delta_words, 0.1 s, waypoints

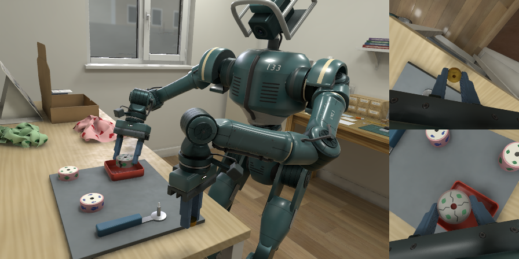R -197 398 871, -14 88 -46, -96 0 28, 59. L 19 372 532, -1 100 0, -57 -1 -82, 24. Base. Camera 1272, 2 31 95, 100 -8 0

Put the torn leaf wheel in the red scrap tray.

R left 10 down 2 away 18 tipaway 0 close 10 L right 0 tipaway 0 close 24 B499500500
